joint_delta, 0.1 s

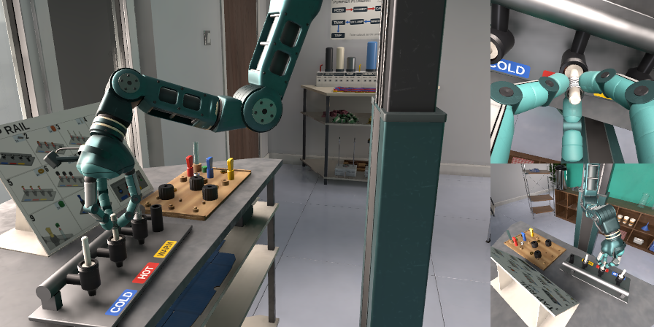R joints -31 15 95 27 -80 138, 425 263 119, 1 0 -100, -26 -97 0, 12, tips 0 -12 152, 14 8 152, -13 8 152. Torso joints 741. Base. Camera 43 930 439, 18 -94 -29, -98 -18 -3

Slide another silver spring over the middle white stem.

R500495474503529485488t500509496i490497495m512493493
